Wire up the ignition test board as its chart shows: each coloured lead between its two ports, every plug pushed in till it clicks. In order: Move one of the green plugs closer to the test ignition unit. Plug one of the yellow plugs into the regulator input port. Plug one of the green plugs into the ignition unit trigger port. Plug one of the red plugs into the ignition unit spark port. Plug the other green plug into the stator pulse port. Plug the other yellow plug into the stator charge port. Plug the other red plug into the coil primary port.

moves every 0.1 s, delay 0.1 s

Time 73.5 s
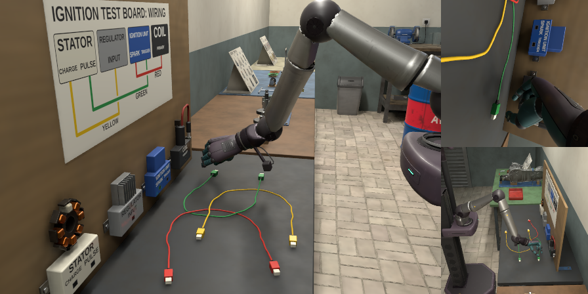C519 R494620553463562569412500453016t515525624i515568625m506544574r490540566l478539559e561508496

R502500500497540499500
R501500500497536500500
R500501499498531500500
R498501499499524501500
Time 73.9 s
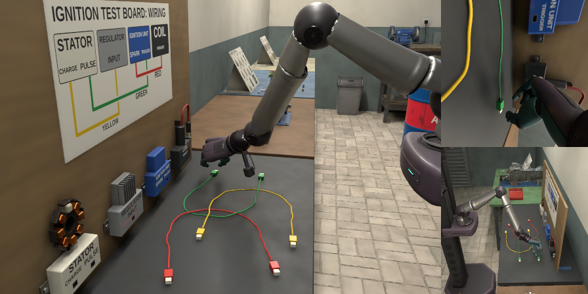C519 R496621553497566575400501495016t515525624i515568625m506544574r490540566l478539559e554512476

R497500499500517501500
R497499499500510501500
hold
hold
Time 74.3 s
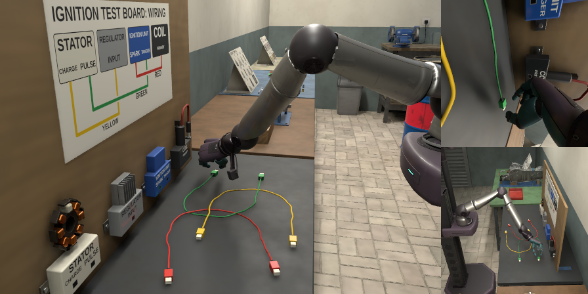C519 R496622553513567573402500518016t515525624i515568625m506544574r490540566l478539559e550522458

hold
hold
hold
hold
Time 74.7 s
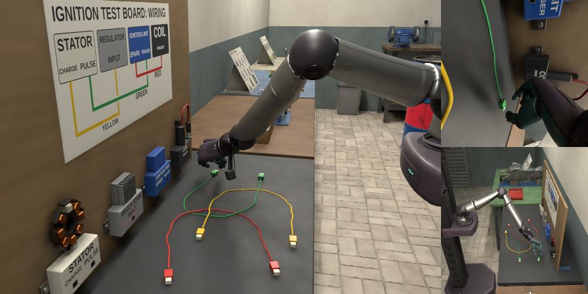C519 R496621553514567573402500519016t515525624i515568625m506544574r490540566l478539559e549524456

hold
R501500501
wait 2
R501504503500505500500
R501508503500510500500
R500512503500513500500
R497512500500511501500
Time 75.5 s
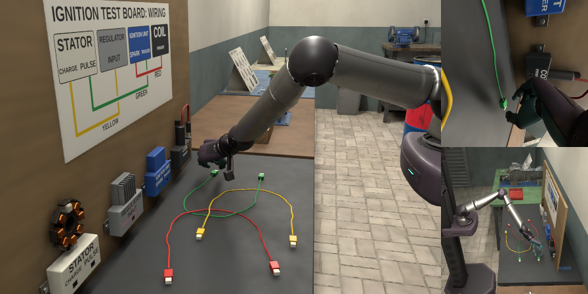C519 R496623553518567572403501524016t515525624i515568625m506544574r490540566l478539559e548529453

R496511499500508501500
R497510499500505501500
R500508500t500505499i500495499r500500499
R500506500t500503500i500498500r501500500
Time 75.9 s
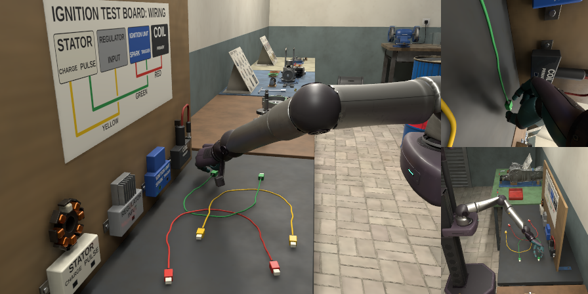C519 R496627553525567570406500534016t515525624i515568625m506544574r490540566l478539559e549550442

Rt500506499i501494499m500500499r500500499
Rt500500501i500501501m500500501r500500501
Rt500504499i500495499m500500499r500500499
Rt500501501i500498501m500500501r500500501
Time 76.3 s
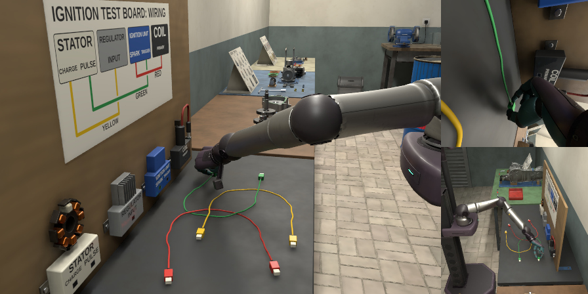C519 R495628553526567570406500535009t515530624i516564625m506544573r490540566l478539559e549553441

Rt500503500i500496500
Rt500502501i500497501
Rt500504500i501495500
Rt500501500i500498500
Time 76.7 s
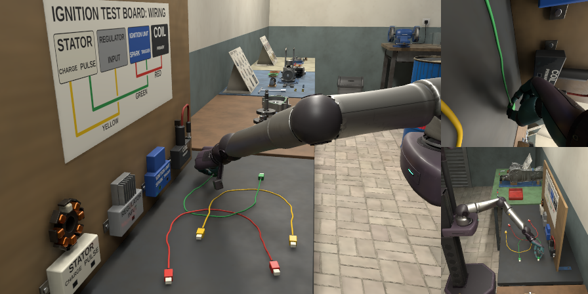C519 R495628553525567570406500535006t515531624i516562626m506543574r490540566l478539559e549553441

Rt500507498i501492497m500500499r500500498l501501499
Rt501514495i502486494m500500497r500500497l501500497
Rt502518494i503482493
R502499501t502518494i503484494m500500497r500500497l501500497
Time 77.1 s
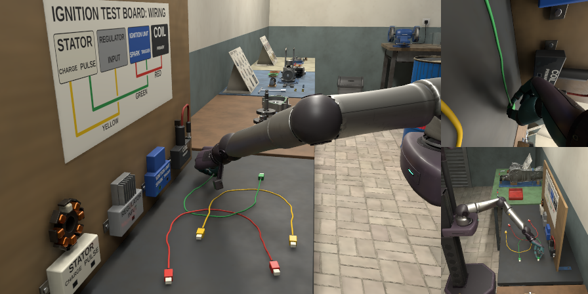C519 R495628553526567570406500535004t515532624i516559625m506544573r490540565l479539558e549553441

R502495501t502518494i503483494m500500497r500500497l501501497
R501491501m500500497r500500497
R501486501m500500497r500500497l500500498
R501483500t502518494m500500497r500500497l500500498
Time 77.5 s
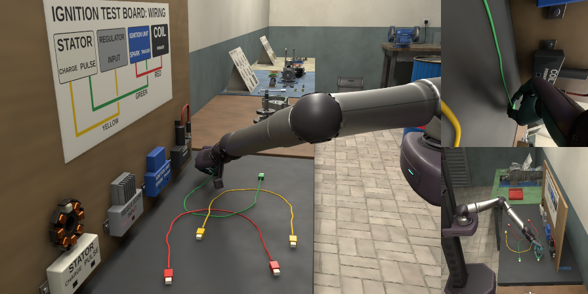C519 R495627553525567570406500535004t515533624i516559625m506544570r490540561l479540555e549552441

R501483500
R501486500m500500497r500501497l500501498
R501491501
Rm500500497
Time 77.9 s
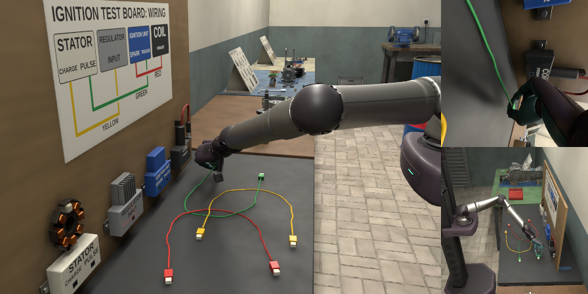C519 R495622553525567570406500535004t515533624i516559625m506544566r491540558l479540552e549547441

Rr499501499l500501499
hold
Rm500501499r499501499
hold
R501498500
R502494499500497500500r500502499
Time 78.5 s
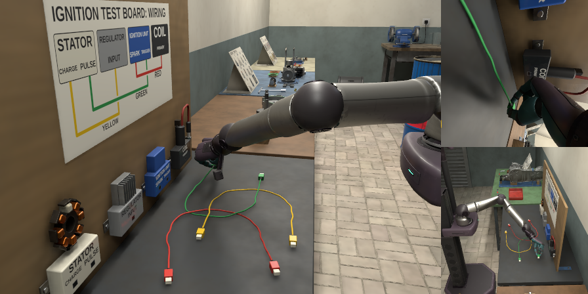C519 R495621553526567570406500535004t515533624i516559625m507545563r490542556l478541551e549547441

R502489497500493500500
R502486493500488500500
R500484487500482500500
R498483479500475500500
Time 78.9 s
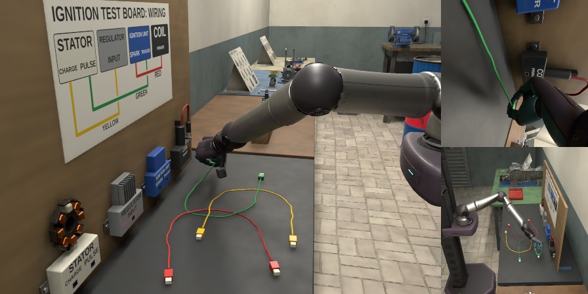C519 R496619553522567571404500529004t515533624i516559625m507545563r490543556l478541551e549535445

R494482471500468500500
R491481465499462501500
R490482462499459501500
R491484462499458501500
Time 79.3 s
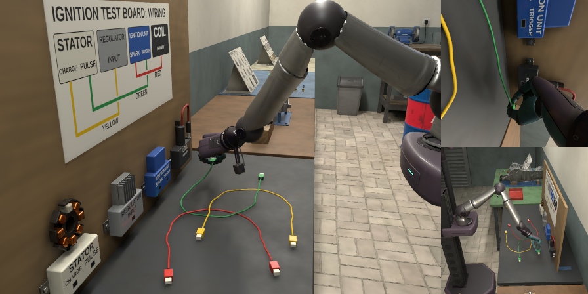C519 R494615546501566575400502500004t515533624i516559625m507545563r490543556l478541551e556507468

R492486463499458501500
R494487465498458501500e533481561
R495488467498459500500e532488557
R495488468498459500500e530494553
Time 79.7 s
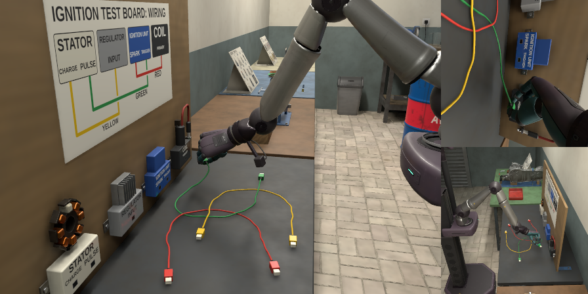C519 R490610533467566567410501456004t515533624i516559625m507545563r490543556l478541551e566496489

R494489468499459500500e525500546
R492490470499459500500
R491492472500461500500
R488495476500464499500
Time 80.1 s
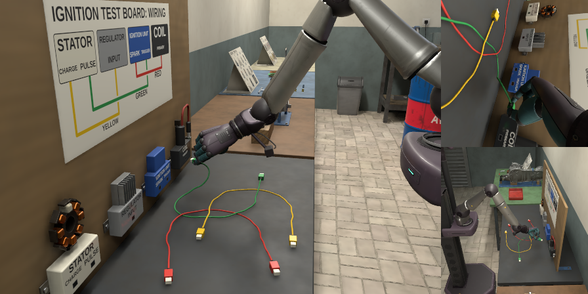C519 R486605522441566546439500421004t515533624i516559625m507545563r490543556l478541551e575494503

R485499481500469498500
R483502487499477498500
R483505492499484498500
R486504496499491499500
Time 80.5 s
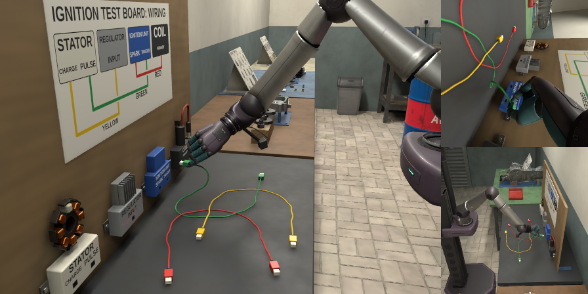C519 R479604514428566521473500404004t515533624i516559625m507545563r490543556l478541551e572500506

R492502499500495500500
Rt503518494
hold
hold
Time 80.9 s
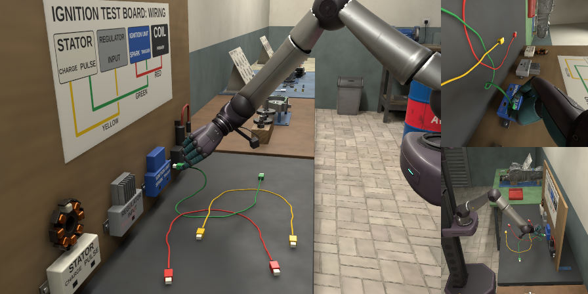C519 R477605513427567516478500402004t515533624i516559625m507545563r490543556l478541551e570502506

hold
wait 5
R499506496500501500500
R497512492500502501500
R495517490501502501500
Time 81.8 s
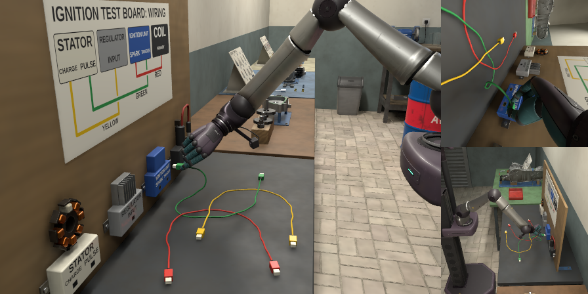C519 R476605513427567516478500402004t516533624i516559625m507545563r490543556l478541551e570502507

R495517490501502502500
R495515491501502502500
R496513492501503502500
R496510494
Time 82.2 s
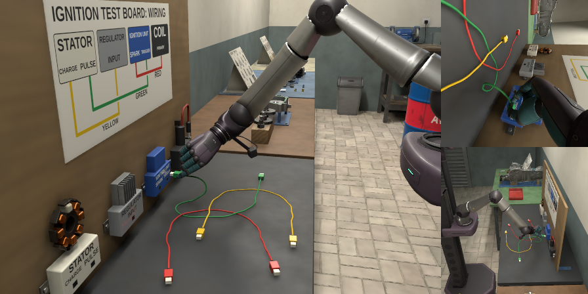C519 R474611510427566518476501403004t516533624i516559625m507545563r490543556l478541551e568506507

R497506496500503501500
R497503499500502501500
R496501500
R496500501
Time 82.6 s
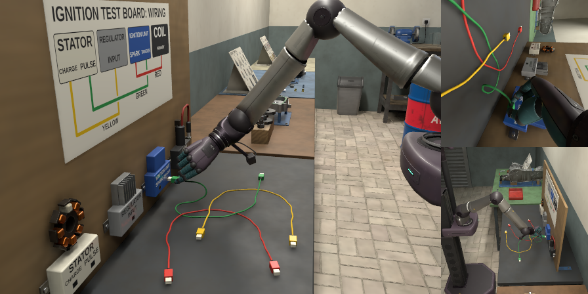C519 R473614508427565521473501404004t516533624i516559625m507545563r490543556l478541551e567508507

R496500501
R496499501
R495499501
R495499502
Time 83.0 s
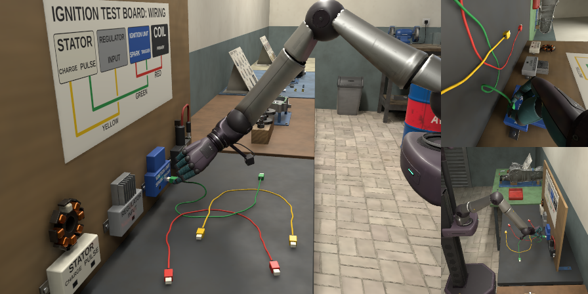C519 R472614509426564521473500404004t516533624i516559625m507545563r490543556l478541551e566509507

R495499502
hold
R497499502
hold
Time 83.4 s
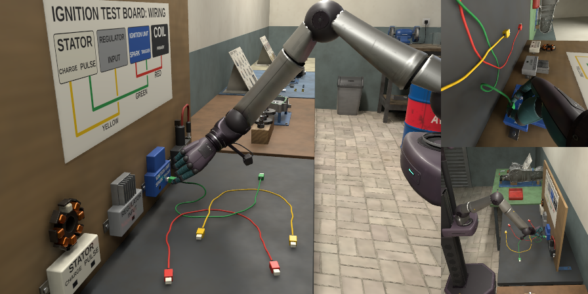C519 R471614509427565521473500404004t517533624i516559625m507545563r490543556l478541551e566509507

hold
R499498502
R500498502
hold
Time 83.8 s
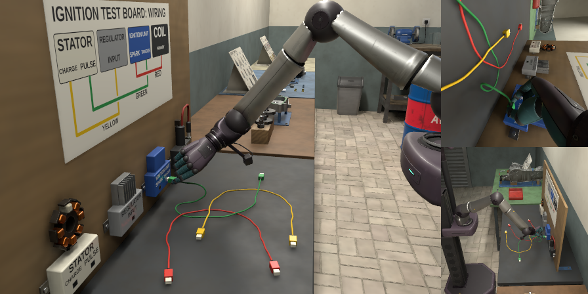C519 R471614509427565521473500404004t517533624i516559625m507545563r490543556l478541551e566509507

R499498502
R498498503
R496498503
R496498503
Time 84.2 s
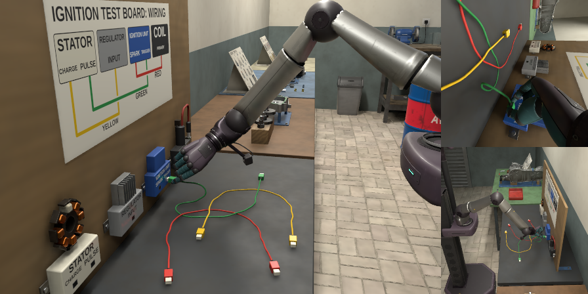C519 R471614509427565521473500404004t517533624i516559625m507545563r490543556l478541551e566509507

hold
hold
R499499502
R502499502t499518494
R506498501
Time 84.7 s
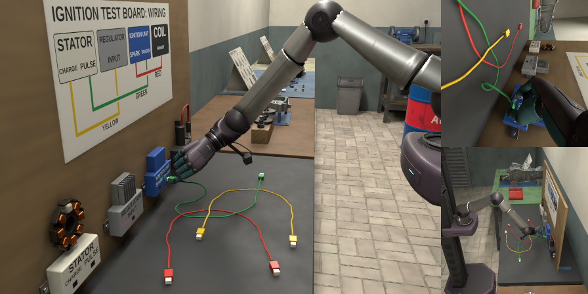C519 R471614509427565521473500404004t517533624i516559625m507545563r490543556l478541551e566509507

R508498500
R508494495500499500500
R508491489500497498500
R507487485499496497500t504519493
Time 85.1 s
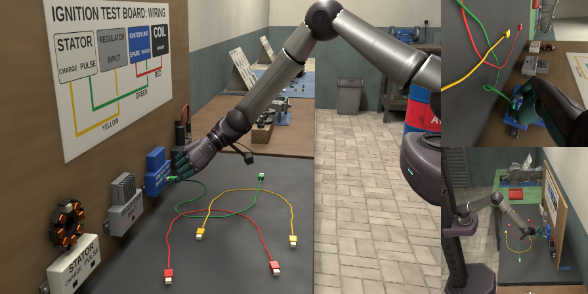C519 R472613509426564521473500404004t514533624i516559625m507545563r490543556l478541551e566508507

R506486483499496497500
R503490489499497498500
hold
R501498498
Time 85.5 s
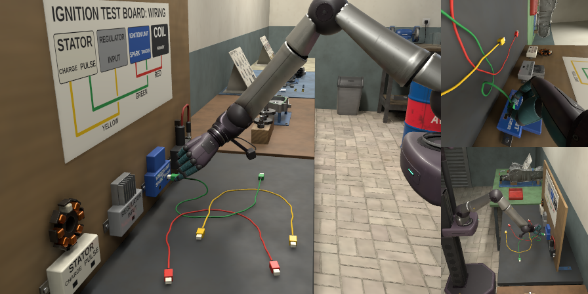C519 R473610504427567517477500403004t515533624i516559625m507545563r490543556l478541551e567504504

hold
hold
hold
hold
R501499499
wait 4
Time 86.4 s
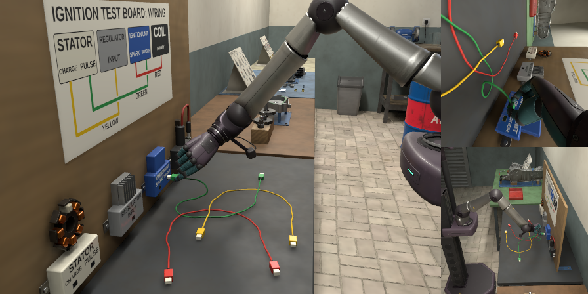C519 R473609504428567517478500402004t515533624i516559625m507545563r490543556l478541551e567504504

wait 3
R500503504500501501500
R500508508500501502500
R500511511500502502500e499512512
R500511511500502503500
R499508509500503503500
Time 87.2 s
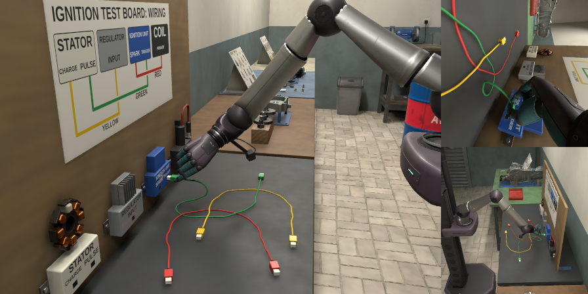C519 R473611506427566517477500403004t515533624i516559625m507545563r490543556l478541551e567506505

R498506507500503503500
R497503504
R496501502
R496500501
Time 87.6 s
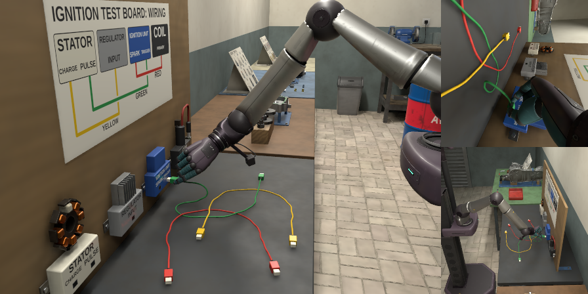C519 R472614508426564519474499403004t516533624i516559625m507545563r490543556l478541551e567509508

R495499501500500501500
R494500502
R493499502
R492499503t501518494
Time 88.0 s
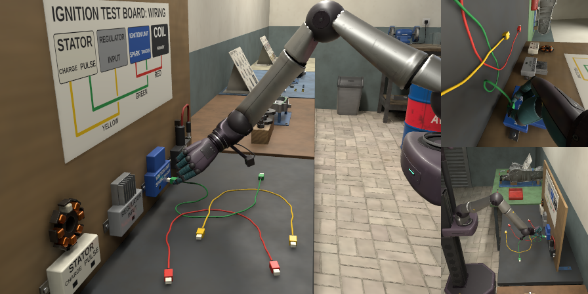C519 R472614508425564519474499403004t517533624i516559625m507545563r490543556l478541551e567509508

R492499503
hold
R493500502t497518494
hold
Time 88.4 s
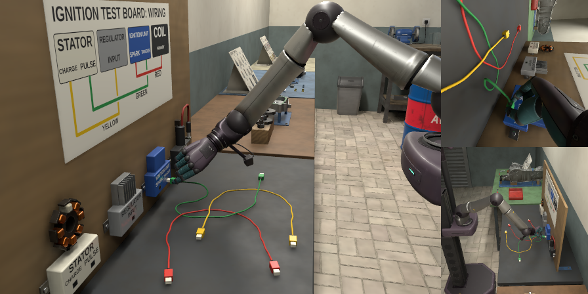C519 R471614509425564519474499403004t520533624i516559625m507545563r490543556l478541551e566510508

hold
hold
R496499501
R500499500
R503499499
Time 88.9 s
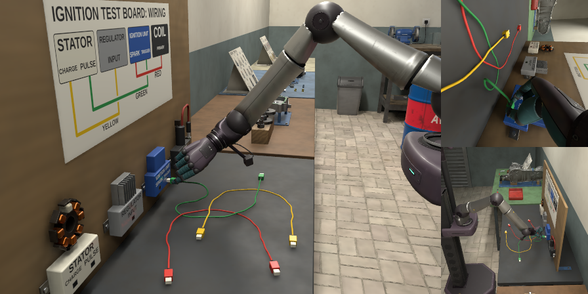C519 R471614509425564519474499403004t519532624i516558625m507545563r490543556l478541551e566510508

R506499498
R506494495500499499500
R505489492500497497500t501518494i503482493
R504484489500496496500
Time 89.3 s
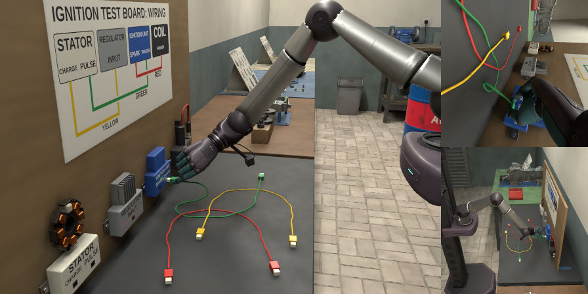C519 R472613508425564519474499403004t516533624i516559625m507545563r490543556l478541551e567509508

R503483489500496496500
R502488492
hold
R501497498
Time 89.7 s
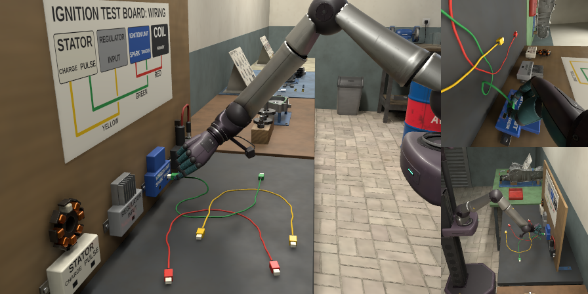C519 R473609505427567516478500402004t517533624i517559626m507545563r490543556l478541551e567505505

Rt503518494
hold
hold
hold
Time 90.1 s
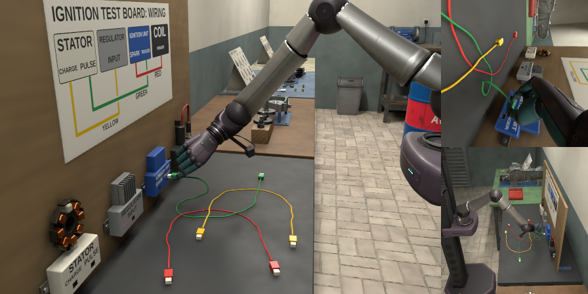C519 R473609505427567516478500402004t518533624i517559626m507545563r490543556l478541551e567504504

hold
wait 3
Rt503518494
R501501501
R501506505500501501500
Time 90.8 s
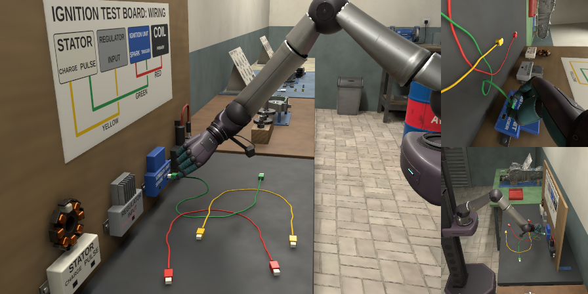C519 R473609505427567516478500402004t519533624i517559626m507545563r490543556l478541551e567504504

R500512510500503502500
R500513512500504502500
R499512510499504502500
R498506507
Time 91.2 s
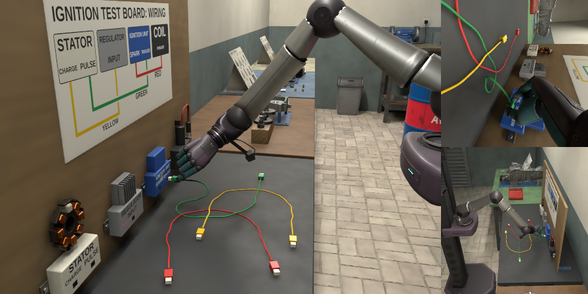C519 R473612508427566518475499403004t520533624i517559626m507545563r490543556l478541551e567507507

R497503504
R496500502
R496500501500500501500
R496499501
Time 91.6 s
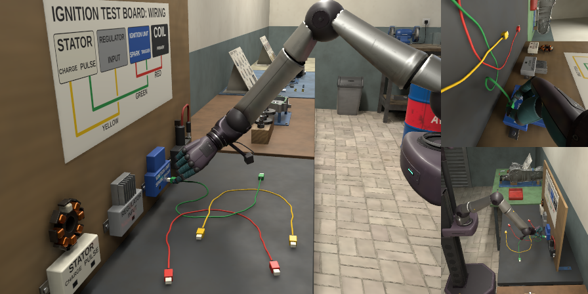C519 R471613509427565519474498403004t520533624i517559626m507545563r490543556l478541551e566509507

R496499501
R496499502
R495499502
hold
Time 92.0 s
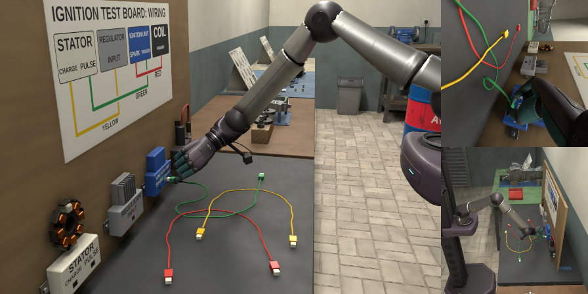C519 R471613509426565519474498403003t521534624i517558625m507545563r490543556l478541551e566510507

hold
Rt498516494i502483493
hold
hold
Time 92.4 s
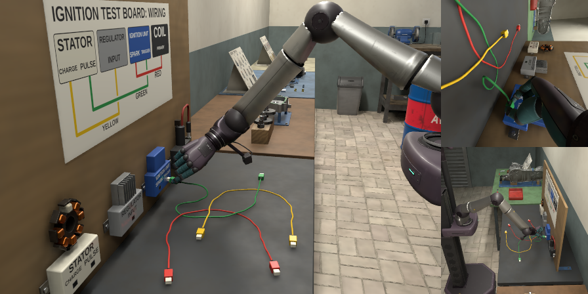C519 R471614509426565518474498403004t522533624i517559625m507545563r490543556l478541551e566510507

hold
R499498502
R501498501
R504498500
R507498498
R507495495500499499500
